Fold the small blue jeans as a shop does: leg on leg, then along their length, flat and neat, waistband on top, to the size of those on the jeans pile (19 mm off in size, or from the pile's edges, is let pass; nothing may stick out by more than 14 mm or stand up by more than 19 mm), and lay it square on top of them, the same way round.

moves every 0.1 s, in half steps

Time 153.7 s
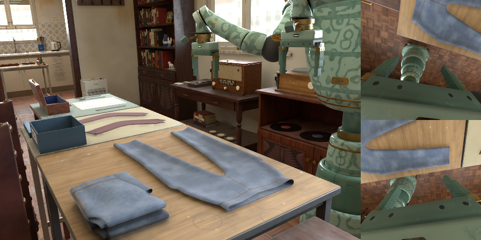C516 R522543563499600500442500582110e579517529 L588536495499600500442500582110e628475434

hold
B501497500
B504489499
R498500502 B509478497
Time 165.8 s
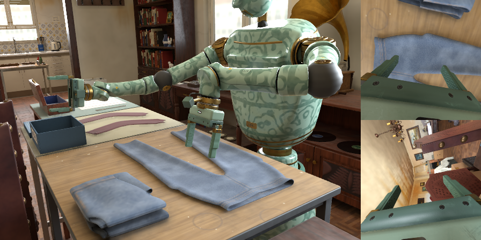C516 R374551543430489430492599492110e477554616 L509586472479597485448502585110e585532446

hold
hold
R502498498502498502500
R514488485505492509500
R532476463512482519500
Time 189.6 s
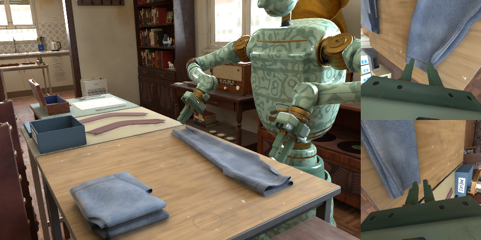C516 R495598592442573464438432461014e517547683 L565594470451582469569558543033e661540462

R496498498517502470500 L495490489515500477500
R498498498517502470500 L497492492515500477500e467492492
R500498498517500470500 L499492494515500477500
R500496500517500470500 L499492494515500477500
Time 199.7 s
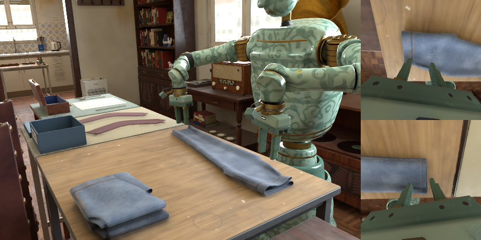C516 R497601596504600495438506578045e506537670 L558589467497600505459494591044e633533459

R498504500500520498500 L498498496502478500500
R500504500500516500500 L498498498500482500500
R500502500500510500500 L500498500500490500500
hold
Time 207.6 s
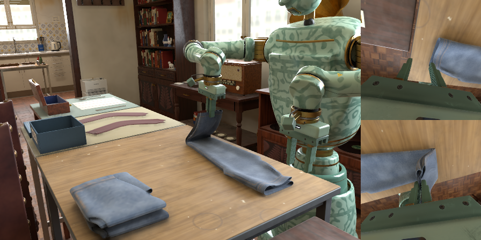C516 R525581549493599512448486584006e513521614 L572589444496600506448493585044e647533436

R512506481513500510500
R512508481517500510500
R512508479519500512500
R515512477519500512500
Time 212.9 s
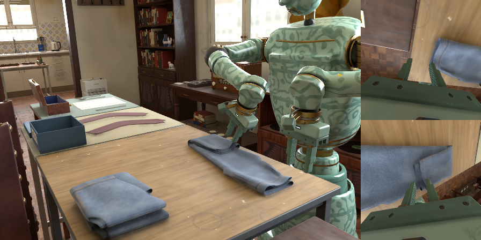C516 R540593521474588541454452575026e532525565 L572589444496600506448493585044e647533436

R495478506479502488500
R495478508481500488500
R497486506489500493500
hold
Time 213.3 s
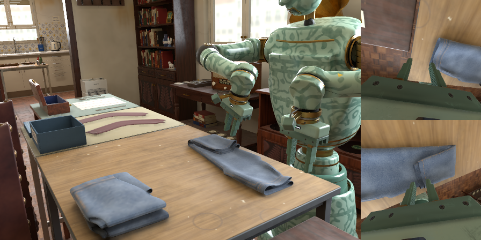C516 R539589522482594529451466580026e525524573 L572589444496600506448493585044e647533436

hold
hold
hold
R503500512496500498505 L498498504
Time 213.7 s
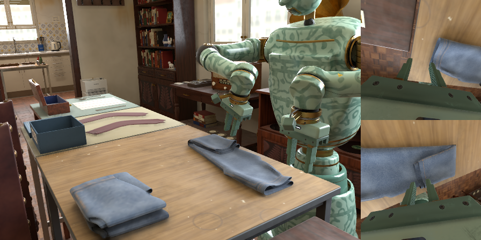C516 R539589522482594529451466580026e525524573 L572589443496600506448493585044e647533436

R503500525491500493510 L495500508
R502502534487500490500 L493500511
R504504539485500490505 L492500513
R506506539483500492500e473526565 L493502511
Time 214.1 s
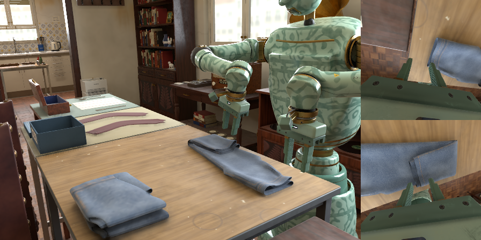C516 R540590528488597520449477583041e519526584 L570589445496600506448493585044e646533436

R506508539483500490505e476532568 L490502513
R504510537485500490500e483530564 L490502513
R504512533485500490500 L490502513
R505518529487500492500 L492504513
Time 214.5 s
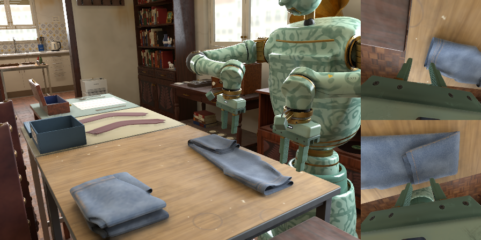C516 R541592536495600507448491585046e515533599 L568590448496600506448493585044e643533436

R505524527489502493500 L492506513
R504524521493502493500 L490506513
R504524515494500495500 L490508513
R503524508 L493508511
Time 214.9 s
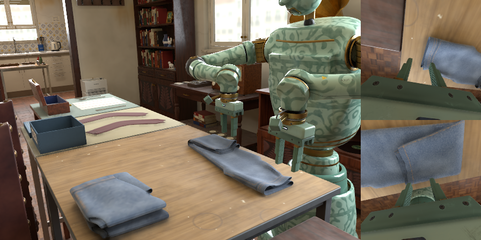C516 R542598541500600501448499585046e515539608 L566592451496600506448493585044e641534437

R502524502498500500500 L493508511
R500524500 L493508511502500502500
R502524502 L493508511
R502524502 L495508511
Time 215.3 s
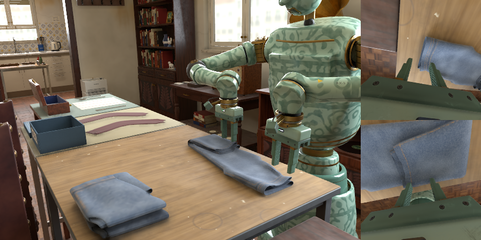C516 R542603541500600500448500585046e516543609 L564594453495600507448492585044e639536437

R500524500 L495508511
R500518500 L495508509
R502514500 L495510508502500500500
R500510500 L497510508
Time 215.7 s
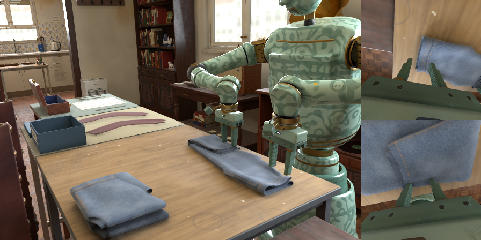C516 R542607541500600500448500585046e516546609 L563596455496600507448491585044e638537438

R500510500 L497510508
L497510506
L498510504502502502500
L498510504
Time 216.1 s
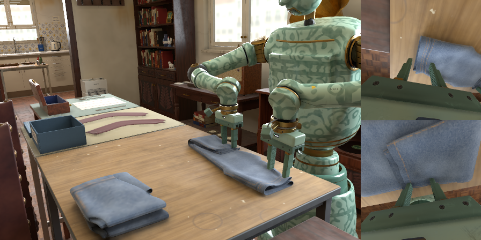C516 R542609541500600500448500585046e517547609 L562599457495600508448490585044e637538438

L500506504
L500502502
hold
hold
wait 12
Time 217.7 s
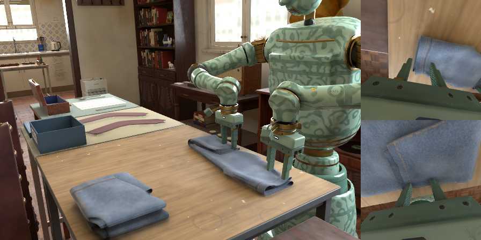C516 R542608541500600500448500585046e517547609 L562600457495599509448490585044e637539438

R502486502 L500506504
R500468502500500500503 L497512506
R500458502 L497512506
R498454504 L499512506
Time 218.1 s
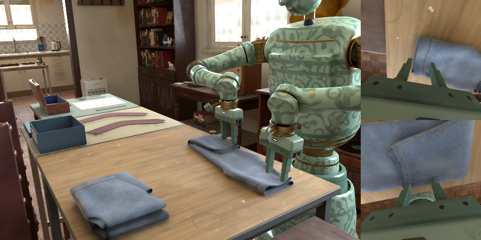C516 R542603541500600500448500585049e515543609 L562602458495599509448490585044e636540439

R495456508e495478509 L499512506
R489460513498500500500e496484520 L500512504
R477462524494500499500e493482542 L500512504
R466464536490500501503 L500512502
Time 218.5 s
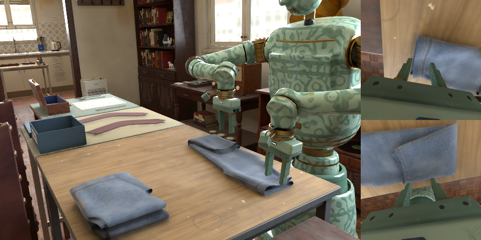C516 R539594544500600498448502585049e514538614 L561605459495599509448490585044e636542439

R457468545488500501500 L500512502
R452474551488500501505 L502510500
R452482549486500500500 L502510500
R453486545486500500506 L500512500
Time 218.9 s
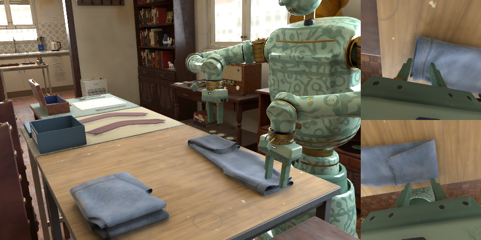C516 R529588554500599487448511585049e516536633 L561607459495599509448490585044e636543440

R455488543486502500500 L500510500
R457490540486502500500 L502506500
R457494540486502500500 L502504500
R460494538486502498500 L500506500
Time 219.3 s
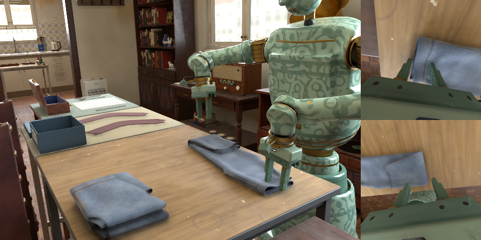C516 R519586563500597476449520583055e521536649 L561609459495599509448490585044e636544440

R462496536486502498500 L500506500
R464496532488502499500 L502504502
R469498527490502499500 L502502502
R475498521490500499500 L500502500
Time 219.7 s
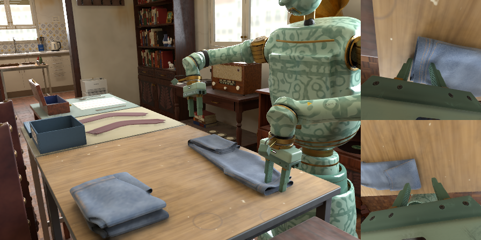C516 R511585570501595467450529582055e527534659 L561610459494599509448490585044e636544440

R485498512
hold
R500500500
R502500500
hold
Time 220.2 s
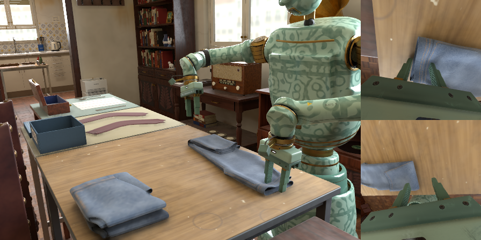C516 R509585572501594465450531581055e528534661 L561610459494599509448490585044e636544440

hold
hold
L502502500500500500494
L500502502
L500502502500500500495
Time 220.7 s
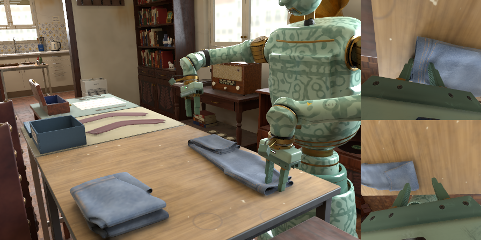C516 R509585572501594465450531581055e528534661 L561610459494599509448489585034e636544440

L500502504
L500502504498500498494
L498502504
L500502502500500500495
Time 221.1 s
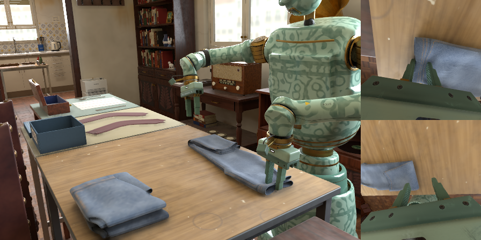C516 R509585572501594465450531581055e528534661 L560610460495599509449490585024e635544440

L500502504
L500504504500498500494
L498502504
L500504504498500500494
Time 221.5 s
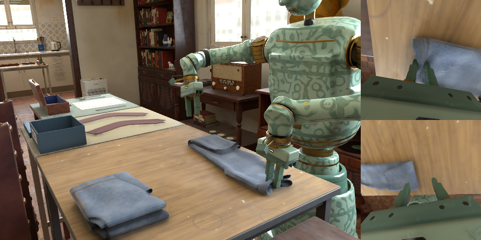C516 R509585572501594465450531581055e528534661 L560610461494599509448489585013e634545440

L500504504
L500502504500500498493
L497504506500500498493
L497504506
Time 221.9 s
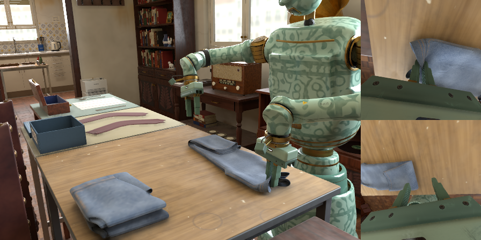C516 R509585572501594465450531581055e528534661 L560610461495599509448490585008e633545441

hold
L500504504
hold
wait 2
L500492502504500502500
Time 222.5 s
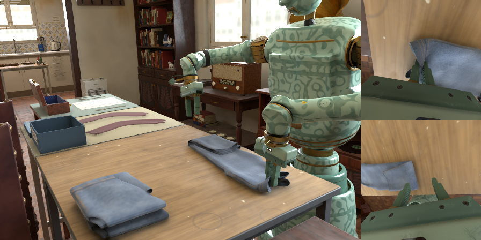C516 R509585572501594465450531581055e528534661 L559610462495600508448490585008e633545441

L498478504506500503500
L497468506506500503500
L497460506504500502500
L495454506504500502500
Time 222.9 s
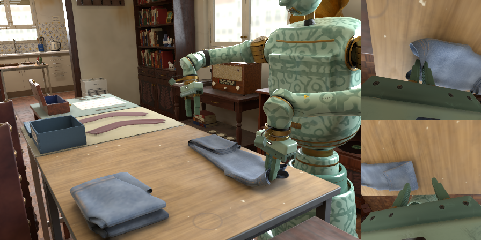C516 R509585572501594465450531581055e528534661 L559604463493599512448486585007e634542440

L493454509
L492452513500500500500
L492450517498500498500
L488448519496500498500
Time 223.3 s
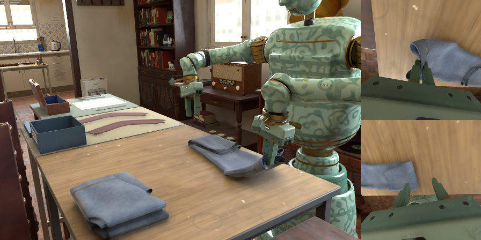C516 R509585572501594465450531581055e528534661 L557593465493599512448486584007e632537439

L486450521494500497500
L487454525492500495500
L487458525492500495500
L485460526491500495500
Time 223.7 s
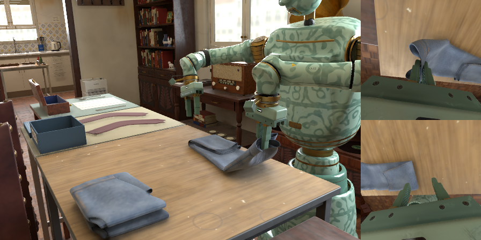C516 R509585572501594465450531581055e528534661 L554583470496600507448492585007e625530441

L483464526489500493500
L483468526489500493500
L485474525489500493500
L487476523491500493500
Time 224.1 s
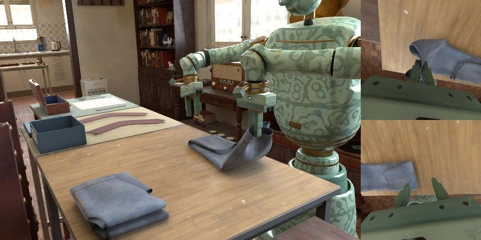C516 R509586572501594465450531581055e528534661 L550576476501600498448502585007e616523445

L490480519491500495500
L495488511
L498496504
hold
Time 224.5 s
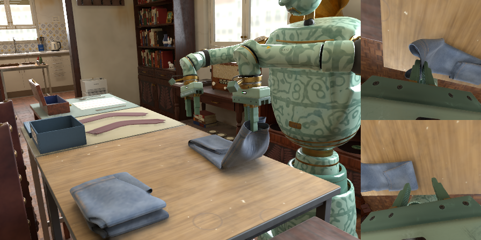C516 R509585572501594465450531581055e528534661 L549574479503600494448507585007e612520448

hold
hold
L502498500 B500494500
B500485500
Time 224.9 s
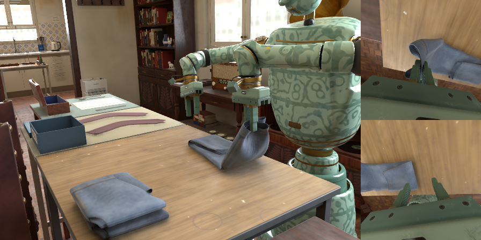C516 R508585573501594465450531581055e528534662 L548574480503600494448506585007e611520448

B500474500
B500465500
B500457500
B500450500
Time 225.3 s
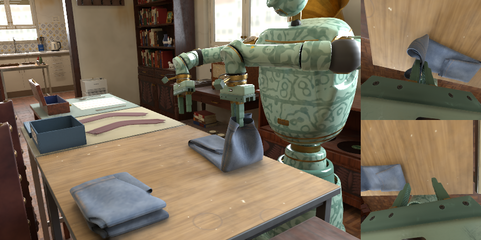C516 R499585587501594465450531581055e520534674 L539574494503600494448506585007e604520461

B500446500
B500446500
B500446500
B500448500
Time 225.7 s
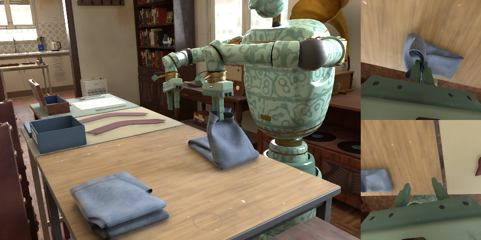C516 R486586608501594465450531581055e507534695 L526574515503600494448507585007e591520481

B500454499
B500461500
L502500498500500500500 B500469500
B500480500
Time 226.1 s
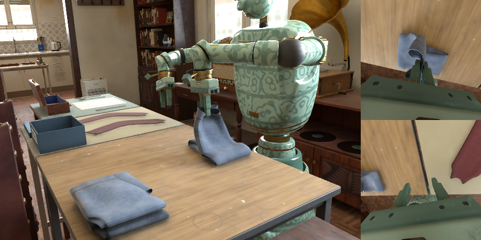C516 R478586622501594465450531581055e498534710 L518574528504600494448507585007e582520496

B500490500
hold
hold
hold
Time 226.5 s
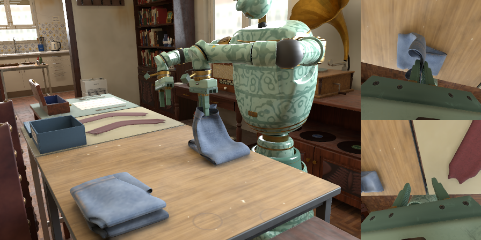C516 R478585622501594465450531581055e497534712 L517574529504600494448507585007e580520498

hold
hold
L502498500
hold
hold
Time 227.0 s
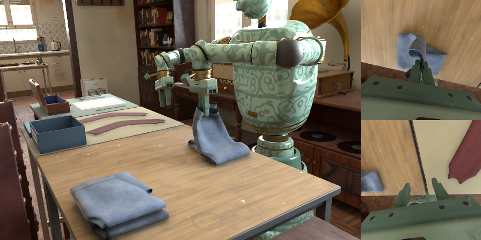C516 R477585623501594465450531581055e497534712 L517574529504600494448507585007e580520498

L497502506494500497500
L494506513489500493500
L490508519487500490500
L490510519485500490500
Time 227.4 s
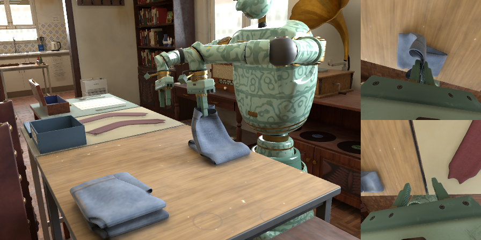C516 R477586623501594465450531581055e497534712 L516575532508599487449515584007e575518502

L490512519481500490500
L490514521479500490500
L487518523479500488500
L488522521479502488500
